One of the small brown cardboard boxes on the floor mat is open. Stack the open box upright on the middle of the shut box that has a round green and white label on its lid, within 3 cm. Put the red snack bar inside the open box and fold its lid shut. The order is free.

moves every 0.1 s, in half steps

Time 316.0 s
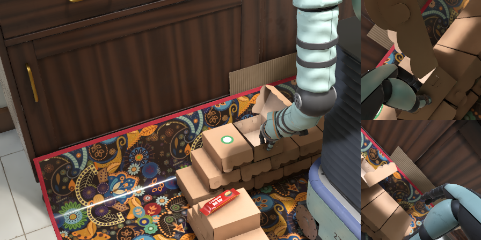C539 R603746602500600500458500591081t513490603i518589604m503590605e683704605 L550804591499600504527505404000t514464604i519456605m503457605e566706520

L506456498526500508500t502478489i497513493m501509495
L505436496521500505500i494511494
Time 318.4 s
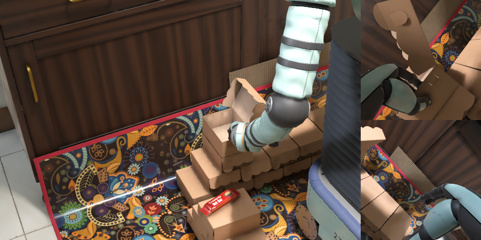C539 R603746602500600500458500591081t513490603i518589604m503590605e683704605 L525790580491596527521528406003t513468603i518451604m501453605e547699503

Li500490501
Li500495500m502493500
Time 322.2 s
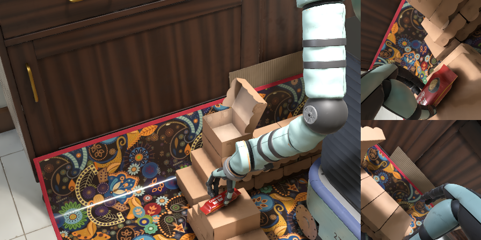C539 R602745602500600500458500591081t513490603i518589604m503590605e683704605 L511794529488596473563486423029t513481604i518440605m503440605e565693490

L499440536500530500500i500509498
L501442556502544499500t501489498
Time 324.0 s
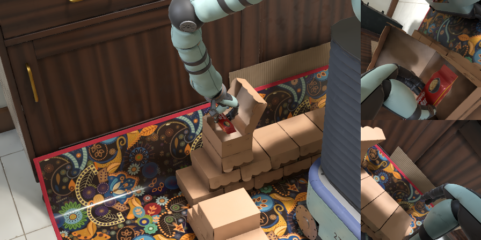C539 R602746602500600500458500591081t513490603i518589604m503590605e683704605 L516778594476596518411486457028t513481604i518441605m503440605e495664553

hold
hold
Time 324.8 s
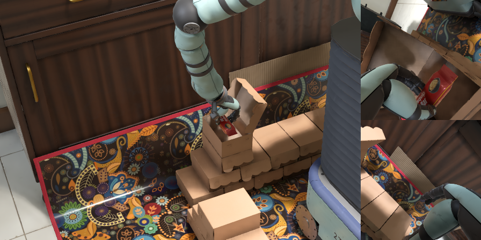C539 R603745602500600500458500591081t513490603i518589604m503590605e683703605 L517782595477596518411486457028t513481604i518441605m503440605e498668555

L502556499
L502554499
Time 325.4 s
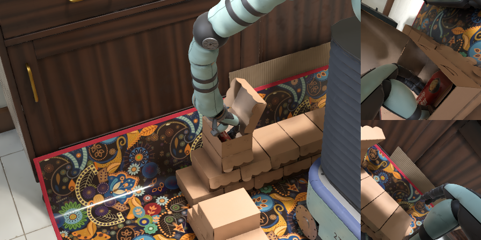C539 R602745602500600500458500591081t513490603i518589604m503590605e683704605 L517796595477596517411486456030t513483605i518440605m503440605e508681559

Lt500502500i500497500m500497500
Lt500502500i500497500m500497500
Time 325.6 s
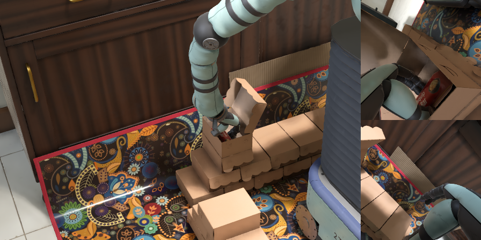C539 R602745602500600500458500591081t513490603i518589604m503590605e683703605 L517796595477596517411486456033t512484605i518438605m503438605e509681559

Lt500502500
L500488500
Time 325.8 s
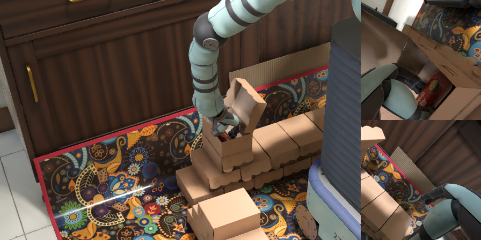C539 R602745602500600500458500591081t513490603i518589604m503590605e683704605 L517797595477596517411486456036t512485605i518437605m503437605e509681559

L500474500
L499450498t500505500i500495500m500495500
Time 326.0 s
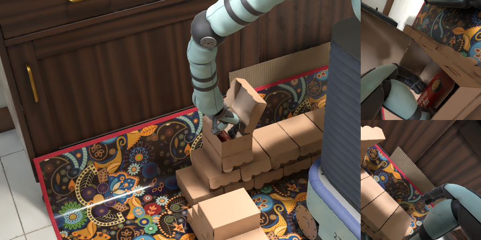C539 R602745602500600500458500591081t513490603i518589604m503590605e683704605 L517794596476596517411486456037t512486605i518436605m503436605e506679558

L498422497t500510500i500490500m500490500
L498404497497500502500t500515500i500485500m500485500
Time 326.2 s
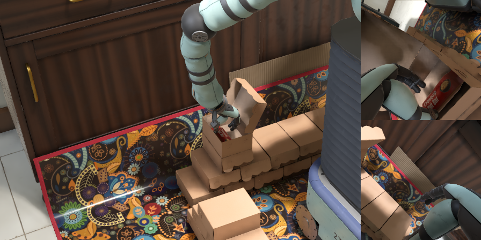C539 R602745602500600500458500591081t513490603i518589604m503590605e683704605 L517786595476596517412486456045t512490605i518432606m503432605e500672555

L499396498492500506500t500517500i500483500m500483500
L499392498487502509500t500516499i500484499m500483500
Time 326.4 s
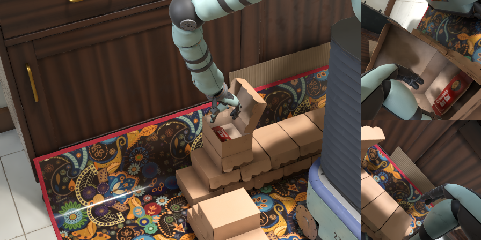C539 R602745602500600500458500591081t513490603i518589604m503590605e683703605 L516775595474595515412482456066t512500605i518421606m503422605e494662554

L500392497485502513500
L510396500485500513500
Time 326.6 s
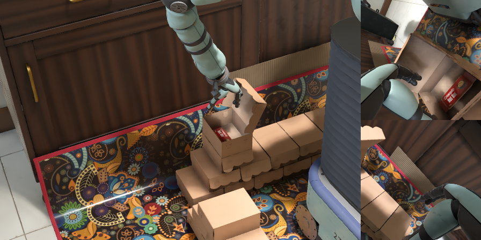C539 R602746602500600500458500591081t513490603i518589604m503590605e683703605 L516763595469594510413476458080t512508604i518412605m503412605e490650555

L527402507484500512500
L550426518487502509500e502450540
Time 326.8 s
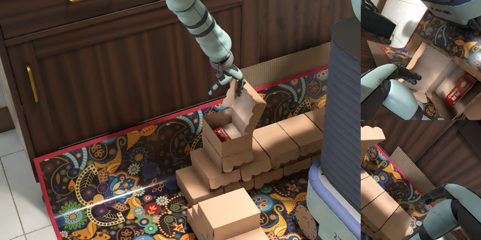C539 R602745602500600500458500591081t513490603i518589604m503590605e683704605 L519752595464593505414469459080t512510603i518412605m503410605e489641558

L577458531492502506500
L582500534497502502500
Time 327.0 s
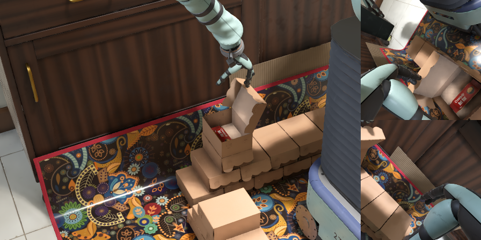C539 R603746602500600500458500591081t513490603i518589604m503590605e683704605 L527748599462593502414466461080t512510603i518412605m503410605e490640562

L567540528
L534556513500502500500
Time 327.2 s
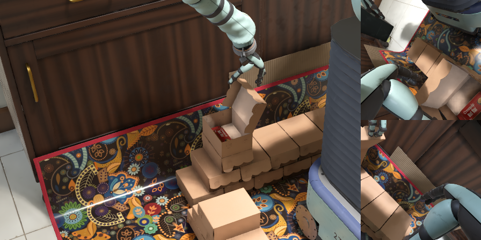C539 R602746602500600500458500591081t513490603i518589604m503590605e683704605 L534752602462592502414465462080t512510603i518412605m503410605e493647567

L491550494
L459530481
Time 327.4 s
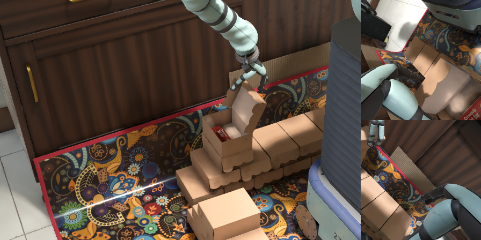C539 R602745602500600500458500591081t513490603i518589604m503590605e683704605 L534758602462592502414465463080t512510603i518412605m503410605e494651568

L441508473
L434496471
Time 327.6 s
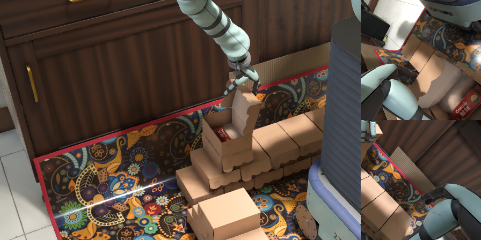C539 R602745602500600500458500591081t513490603i518589604m503590605e683704605 L527760599462592502414466463080t512510603i518412605m503410605e493650565

L433496469
L433506469
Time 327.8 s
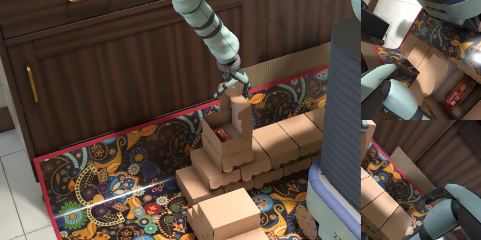C539 R603745602500600500458500591081t513490603i518589604m503590605e684704605 L520760596462592503414466462080t512510603i518412605m503410605e491647562

L437518471
L444532474
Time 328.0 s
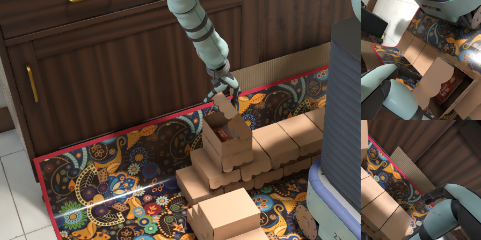C539 R603745602500600500458500591081t513490603i518589604m503590605e683704605 L512762592462593503414466462080t512510603i518412605m503410605e491646561

L451544476
L461548481
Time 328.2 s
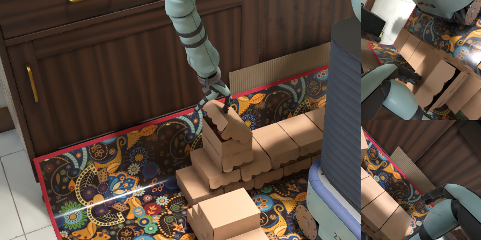C539 R602745602500600500458500591081t513490603i518589604m503590605e683704605 L506767590462593502414466462080t512510603i518412605m503410605e491649562

L471548487
L481542491
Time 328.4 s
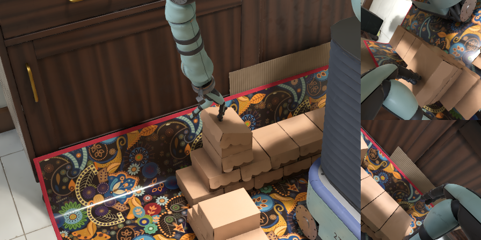C539 R602745602500600500458500591081t513490603i518589604m503590605e683704605 L503773588462593502414466462080t512510603i518412605m503410605e493653563

L491532494
L498520497
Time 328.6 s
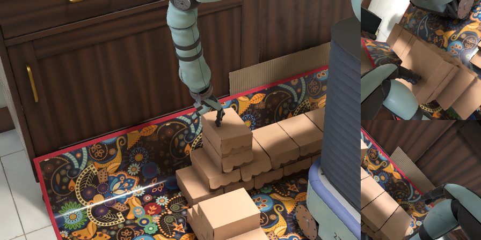C539 R602745602500600500458500591081t513490603i518589604m503590605e683704605 L501777588462593502414466462080t512510603i518412605m503410605e495657563

L502508499
L500502500
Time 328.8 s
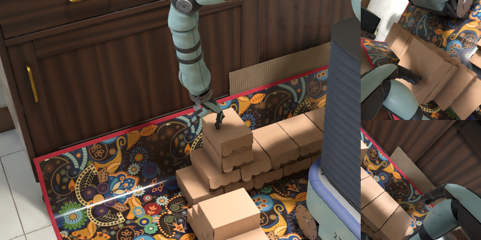C539 R602745602500600500458500591081t513490603i518589604m503590605e683704605 L501779588462592502414466463080t512510603i518412605m503410605e495659564

hold
hold
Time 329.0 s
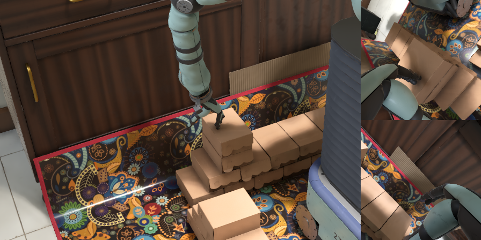C539 R603745602500600500458500591081t513490603i518589604m503590605e683703605 L501779588462593503414466462080t512510603i518412605m503410605e496659564

hold
hold
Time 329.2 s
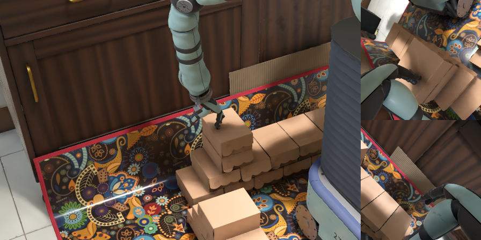C539 R603745602500600500458500591081t513490603i518589604m503590605e683704605 L501779588462593503414466462080t512510603i518412605m503411605e496659564

L502482499
L502462496
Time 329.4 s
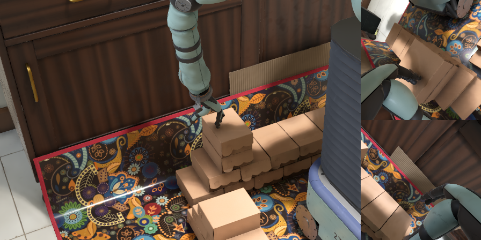C539 R602746602500600500458500591081t513490603i518589604m503590605e683704605 L501777588462592503414466462080t512510603i518412605m503410605e495658563

L502432489
L505410476
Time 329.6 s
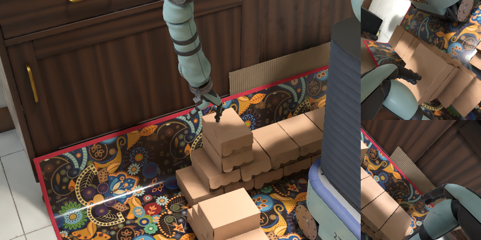C539 R602745602500600500458500591081t513490603i518589604m503590605e683704605 L502768586462592503414465462080t512510603i518412605m503410605e492651561

L512408462
L512416452
